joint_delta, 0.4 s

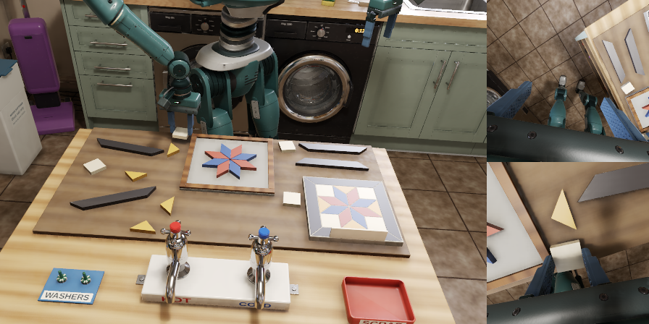R joints 56 101 -122 137 -145 46 112, 127 -368 853, 0 0 -100, -81 -58 0, 44. L joints 97 42 -89 111 97 -94 69, 416 148 1110, 0 0 -100, 0 -100 0, 110. Torso joints 490. Base. Camera 981 -984 1546, -54 57 -61, 69 72 5

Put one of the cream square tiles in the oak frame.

R550367607456645605432496 L500501500501500500500500 B500500500
